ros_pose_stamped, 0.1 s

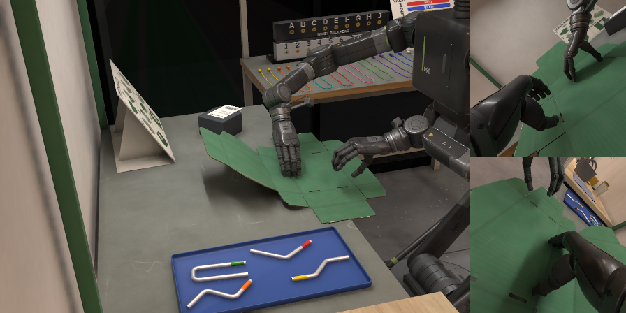R 507 -48 865, 1 3 -100, 3 100 3, 96, tips 15 -13 122, 21 105 124, 4 106 125, -13 107 122, -28 104 102. L 395 114 912, 52 -11 -85, -83 17 -53, 50, tips 15 -14 124, 21 -79 126, 4 -80 126, -13 -80 121, -27 -82 109. Base. Camera 954 1410 1646, -16 -88 -44, -98 21 -6
right_pose: {position: {x: 0.5070, y: -0.0477, z: 0.8648}, orientation: {x: 0.013, y: 1.000, z: 0.017, w: 0.005}}
right_gripper: {position: 0.0960}
right_thumb: {thumb_x: 0.0151, thumb_y: -0.0129, thumb_z: 0.1220}
right_index: {index_x: 0.0210, index_y: 0.1055, index_z: 0.1243}
right_middle: {middle_x: 0.0040, middle_y: 0.1065, middle_z: 0.1253}
right_ring: {ring_x: -0.0128, ring_y: 0.1065, ring_z: 0.1216}
right_little: {little_x: -0.0282, little_y: 0.1044, little_z: 0.1022}
left_pose: {position: {x: 0.3949, y: 0.1141, z: 0.9115}, orientation: {x: -0.606, y: 0.746, z: -0.215, w: 0.174}}
left_gripper: {position: 0.0503}
left_thumb: {thumb_x: 0.0151, thumb_y: -0.0141, thumb_z: 0.1243}
left_index: {index_x: 0.0210, index_y: -0.0794, index_z: 0.1255}
left_middle: {middle_x: 0.0038, middle_y: -0.0796, middle_z: 0.1255}
left_ring: {ring_x: -0.0129, ring_y: -0.0797, ring_z: 0.1214}
left_little: {little_x: -0.0272, little_y: -0.0822, little_z: 0.1095}
base: {forward: 0.0000, left: 0.0000, turn_left: 0.000}

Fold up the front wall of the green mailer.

right_pose: {position: {x: 0.5165, y: -0.0479, z: 0.8533}, orientation: {x: 0.012, y: 1.000, z: 0.008, w: 0.001}}
right_gripper: {position: 0.0886}
right_thumb: {thumb_x: 0.0136, thumb_y: -0.0064, thumb_z: 0.1233}
right_index: {index_x: 0.0215, index_y: 0.1058, index_z: 0.1238}
right_middle: {middle_x: 0.0010, middle_y: 0.1056, middle_z: 0.1265}
right_little: {little_x: -0.0283, little_y: 0.1047, little_z: 0.1019}
left_pose: {position: {x: 0.3958, y: 0.1141, z: 0.9110}, orientation: {x: -0.606, y: 0.746, z: -0.214, w: 0.173}}
left_gripper: {position: 0.0506}
left_thumb: {thumb_x: 0.0152, thumb_y: -0.0138, thumb_z: 0.1247}
left_index: {index_x: 0.0210, index_y: -0.0789, index_z: 0.1256}
left_middle: {middle_x: 0.0038, middle_y: -0.0800, middle_z: 0.1255}
left_ring: {ring_x: -0.0129, ring_y: -0.0795, ring_z: 0.1214}
left_little: {little_x: -0.0273, little_y: -0.0831, little_z: 0.1094}
base: {forward: -0.0001, left: 0.0000, turn_left: 0.000}
